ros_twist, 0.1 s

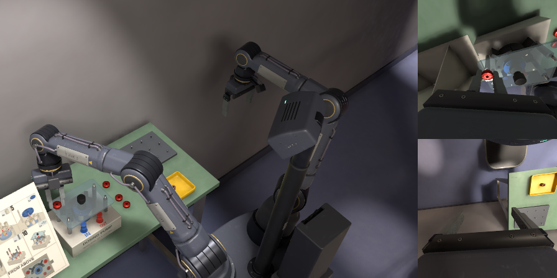R 396 -243 256, 0 0 -100, 0 100 0, 110. L 475 439 147, -29 10 -95, -36 -93 1, 25. Base. Camera -464 889 1479, 46 -54 -71, -67 -73 12

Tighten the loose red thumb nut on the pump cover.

right_twist: {linear: {x: 0.000, y: 0.000, z: 0.000}, angular: {x: 0.00, y: 0.00, z: 0.00}}
right_gripper: {position: 0.110}
left_twist: {linear: {x: -0.003, y: -0.006, z: 0.000}, angular: {x: 0.00, y: 0.01, z: -1.84}}
left_gripper: {position: 0.000}
cmd_vel: {linear: {x: 0.000, y: 0.000}, angular: {z: 0.00}}
